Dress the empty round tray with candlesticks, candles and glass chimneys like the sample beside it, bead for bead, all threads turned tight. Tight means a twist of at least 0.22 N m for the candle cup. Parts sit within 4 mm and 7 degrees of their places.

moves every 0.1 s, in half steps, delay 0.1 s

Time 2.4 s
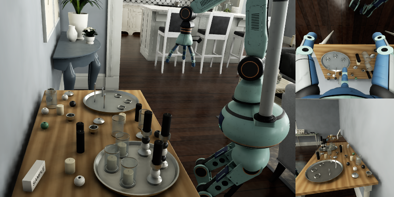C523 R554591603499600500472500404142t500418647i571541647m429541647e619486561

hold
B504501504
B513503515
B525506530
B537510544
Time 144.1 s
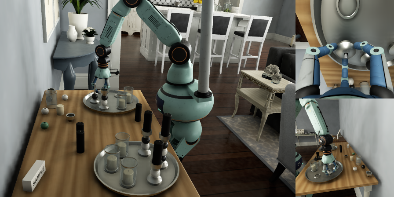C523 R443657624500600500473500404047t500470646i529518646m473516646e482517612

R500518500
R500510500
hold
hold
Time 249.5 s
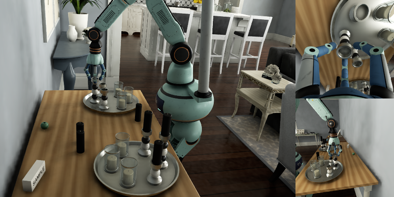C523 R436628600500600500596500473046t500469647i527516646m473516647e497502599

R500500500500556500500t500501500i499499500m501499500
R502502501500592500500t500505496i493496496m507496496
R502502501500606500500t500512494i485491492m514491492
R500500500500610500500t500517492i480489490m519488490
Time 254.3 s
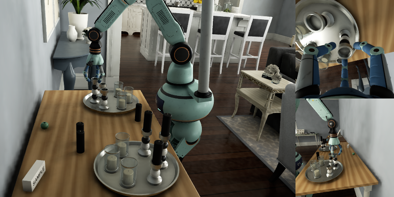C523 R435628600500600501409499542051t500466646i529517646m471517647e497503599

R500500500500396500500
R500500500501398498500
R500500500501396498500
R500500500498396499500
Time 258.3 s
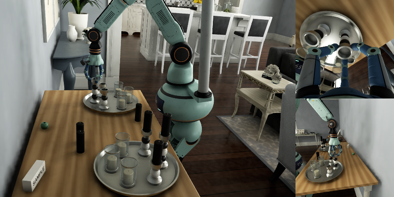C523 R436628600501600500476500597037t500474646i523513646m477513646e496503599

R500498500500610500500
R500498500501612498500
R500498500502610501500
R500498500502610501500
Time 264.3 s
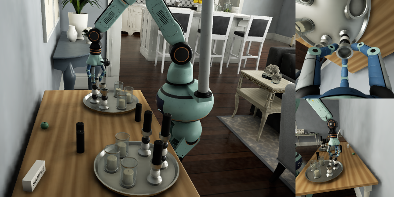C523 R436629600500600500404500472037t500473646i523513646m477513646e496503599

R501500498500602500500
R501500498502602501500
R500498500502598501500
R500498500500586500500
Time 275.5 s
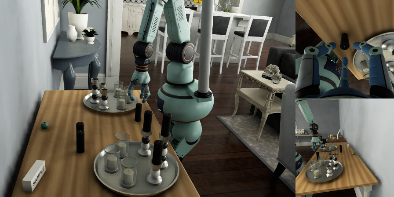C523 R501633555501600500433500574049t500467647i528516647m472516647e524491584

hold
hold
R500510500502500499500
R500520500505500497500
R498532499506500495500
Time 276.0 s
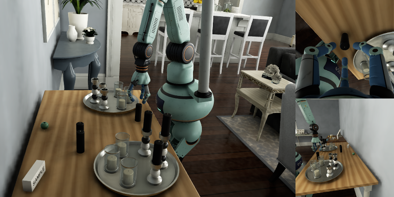C523 R501635555502600502432500574049t500467647i528516647m472516647e521492582

R498538499506500495500
R500536500506498495500
R500528500504500495500t500506500i495497500m506497500
R500518500503500497500t500512500i489494500m511494500
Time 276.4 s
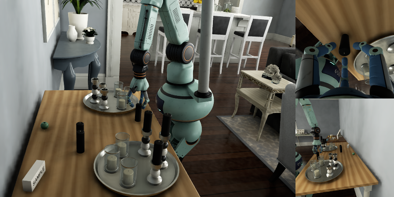C523 R501643555506600506432500574048t500467647i528516647m473516647e514497574

R500510500503500497500t500512500i489494500m511493500
R500504500503500497500t500512500i489493500m511493500
Rt500502500i497498499m503498499
Rt500505497i492495495m508495495
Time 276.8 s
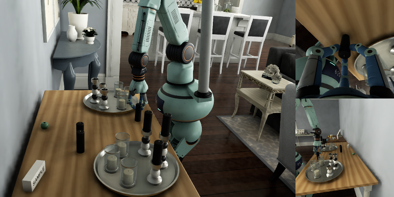C523 R501644555508599508432500574028t500478648i519511648m481511648e512499573

R500502500t500510494i486492491m515492491
hold
Rt500509496i490494495m511494495
R500498500t500508497
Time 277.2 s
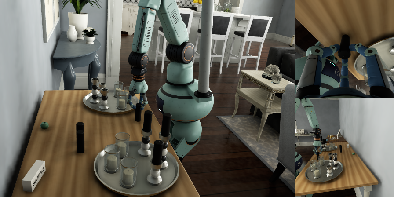C523 R501644555508599508432500574027t500478646i519511646m482510646e512499573

R500488500500496500500
R499476502500490500500i489494495
R497458503500482500500
R493442508500472500500
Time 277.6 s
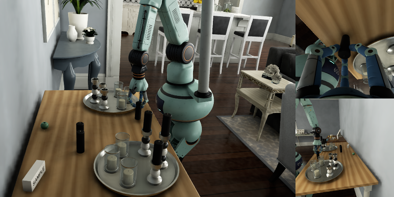C523 R500639556507599508427499568027t500478646i519510646m482510646e516496577

R482426520500468500500t500510496i488493494m512493494
R472420533500468500500t500511495i486493493m514492493
R459426546500468500500t500512495i484492492m515491492
R450436558502466501500
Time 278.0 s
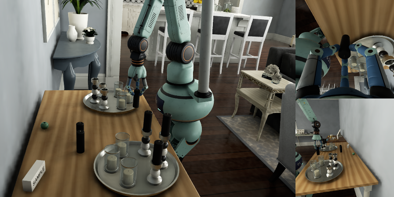C523 R494622563504600509412500548026t500478646i518511646m482510646e529488591

R444450565502466501500i485491492
R438460569502466499500
R436470571502468499500
R435478573502468501500
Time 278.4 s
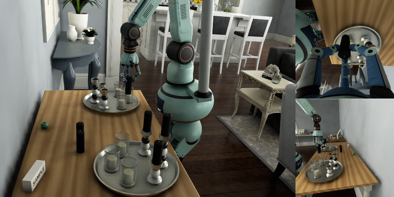C523 R481613578503599510403500525026t500478646i518511646m482510646e534487597

R434486575502466501500
R432490576502466501500
R432494576502468501500
R432500576502468501500
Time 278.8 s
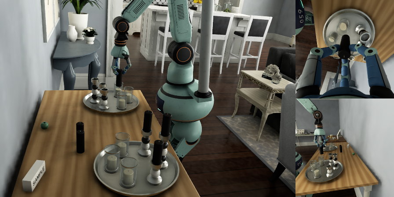C523 R467610594500600510400500500026t500478646i518511646m482510646e530488598

R431504578501466502500
R431508578501466502500
R432512576502466501500
R433514574502466501500
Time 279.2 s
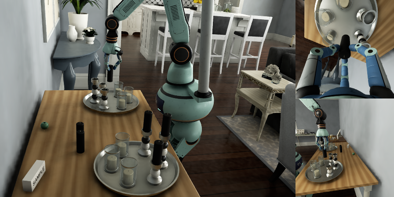C523 R452611611497600509403500474026t500478646i518511646m482510646e519491600

R439518566502468501500
R451520554501468502500
R465520540501466502500
R481516524500468500500
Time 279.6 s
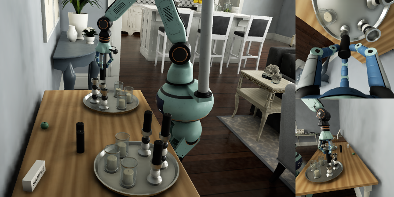C523 R441615623494599509413499451026t500478646i518511646m482510646e510495605

R491510510500480500500
hold
hold
Rt500512495m516493493
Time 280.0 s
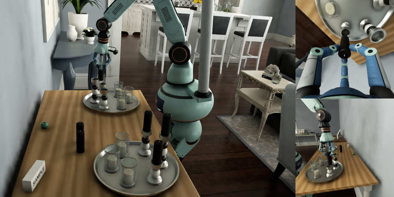C523 R440616624494599508418499443026t500478646i518511646m482509646e508496605

R502502501
R511510497
R518516495498500499500
R512518495497500497500
R502520499
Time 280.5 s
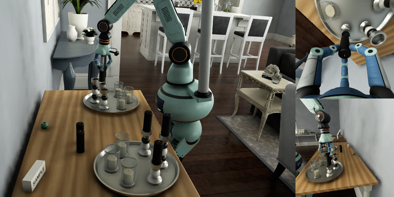C523 R443619624494600507417499443026t500478646i519511646m482510646e508496605

R498518501497500497500
R498514501
R500514500
R500520500
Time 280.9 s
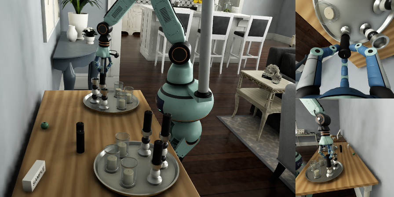C523 R442622624496600505417500444026t500478646i519510646m482509646e505497606

R498524499
R498524501m515492492
R498518501
hold
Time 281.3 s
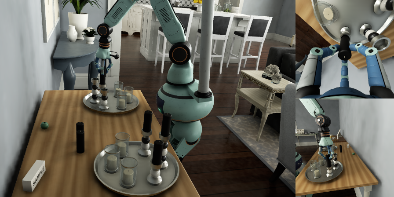C523 R443624623496600505417499444025t500478646i520510645m484509645e504498606

hold
R498514501
R498512501
R498502501497500497500
R498490501495500496500
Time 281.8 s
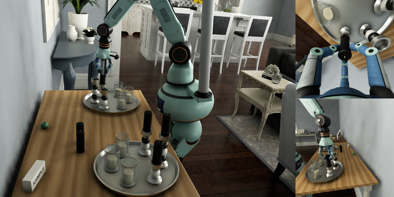C523 R443624623496600505417500444026t500478646i520510645m484509645e504498607

R498488501495500496500
R500492500495500496500
R499496502495500494500
R498498501495500494500
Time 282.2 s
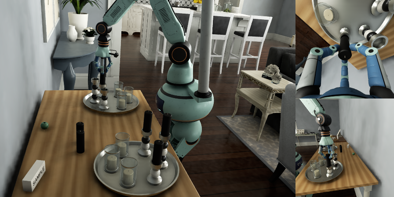C523 R442622623499600501417500444026t500478646i520510646m484509645e503498607

hold
hold
hold
hold
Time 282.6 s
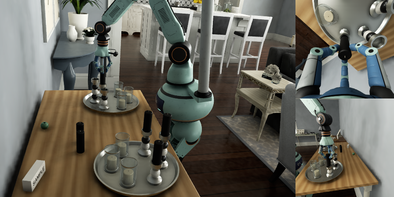C523 R442622624501600499417501444026t500478646i520510646m484509645e503499608

R500504500
R500506500
R500508500
R500510500
R500512500
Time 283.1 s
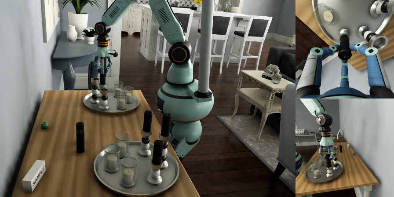C523 R442623624501600499417501444026t500478646i520510646m484509645e502499608

R500514500
R502514501
R502510501
R500506500
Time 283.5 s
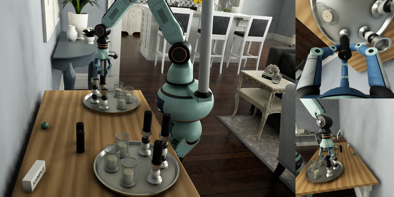C523 R442626624501600499417501444026t500478646i520510646m484509645e500500608

hold
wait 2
Rt500506498i491495497m507496497
R500498500502500501500t500500501i499500500m501500500
R500480500t500498500i502501500m498501500
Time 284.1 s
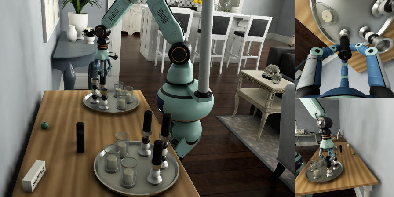C523 R442627624501600500417501444027t500478646i520511646m483509645e500500608

R501460498t500496500i503502500m497502500
R503438490499500502500t500494499i505503500m493504500
R507428475501500502500t500499500i501501500m497502501
R514436446t500494500i505504500m492505501
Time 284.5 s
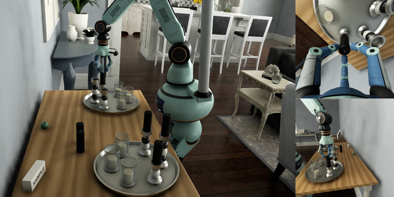C523 R443616622500600500417500444036t500473646i524513646m479512646e509495606

R518454418
R519470406t500495500i504503500
R520484402m497502500
R521494398t500499500
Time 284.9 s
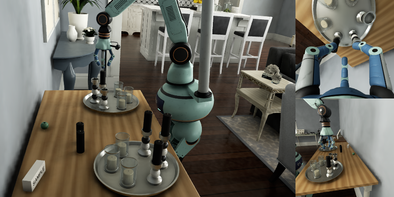C523 R447607604499600501417500444047t500468646i528516646m473515647e518491599

R519498399
R518504397
R515508398
R511510399
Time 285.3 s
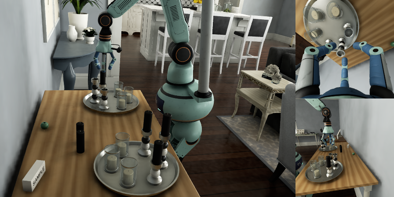C523 R451607581500600501417501444049t500467646i528516646m472516647e519491594

R507514396
R503516397
R499518396
R495520396
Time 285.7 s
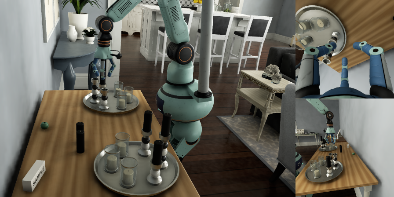C523 R452610559500600501417501444049t500467646i528516646m472516647e514494587

R494520398
R492520398
R490522397
R488524399
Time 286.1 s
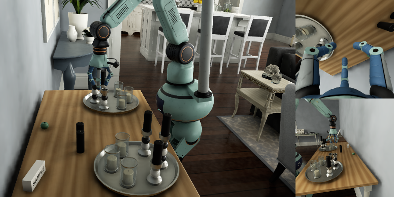C523 R451614536500600501417501444049t500467646i528516646m472516647e507500575

R486524398
R486524398
R486526398
R487526400
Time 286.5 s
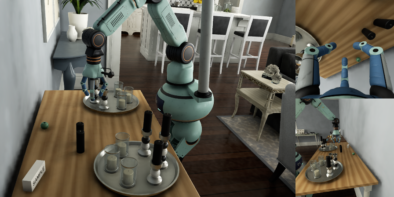C523 R449619513500600501417501444049t500467646i528516646m472516647e501511562

R488528399
R487530402
R486532404
R487532415
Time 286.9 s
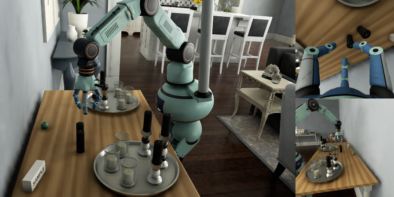C523 R446626491501600501417501444049t500467646i528516646m472516647e497525548

R491530433498502501500
R493526452
R498520472
R499512489
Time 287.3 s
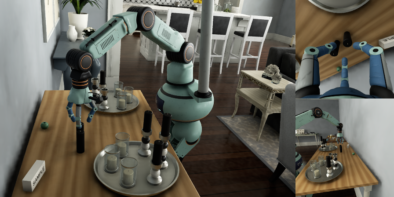C523 R445632478500600501417501444049t500467646i528516646m472516647e495536540

R499504498
hold
hold
R500512500
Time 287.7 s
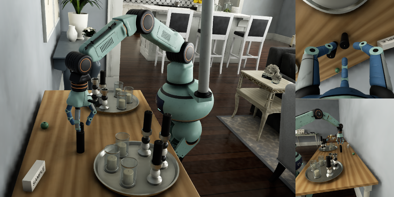C523 R444633477500600500417500444049t500467646i528516646m472516647e495537540

R502524501500498500500
R502536501
R500540500
R500538500
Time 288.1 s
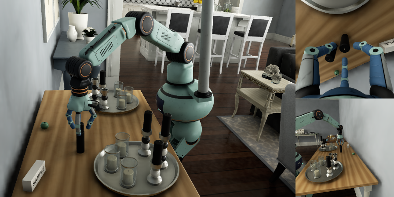C523 R445640477500600500417500443049t500467646i528516646m472516647e494540539

R500528500t500506500i495497500m505497500
R500516500499500502500t500512500i490494500m510494500
R500508500t500512500i490494500m510494500
Rt500512500i490494500m511494500
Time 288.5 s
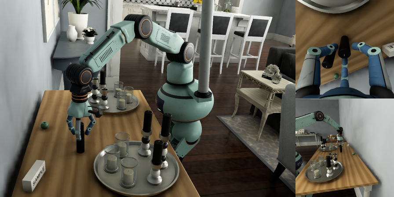C523 R445644477499600500417500444032t500477647i521512647m479512647e493542538

Rt500503500i497499500m503499500
Rt500504497i494497496m507496496
Rt500509494i487493492m513492492
Rt500512494i484491491m516490491
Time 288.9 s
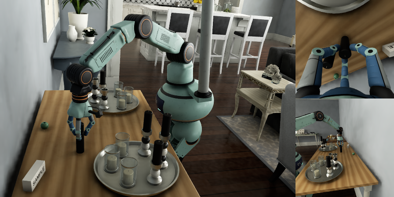C523 R445644477499600500417500444027t500479646i519511646m481511646e493542538

Rm515491492
R500500500i486492493m515492492
hold
R500494500
R500482500
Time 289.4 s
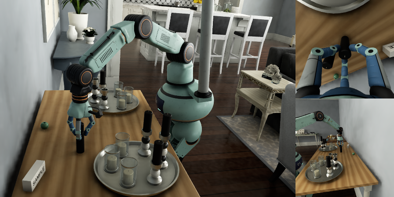C523 R445644477499600500417500444026t500479646i519510646m481510646e493542538

R499464502
R499446504
R500426508
R501406517
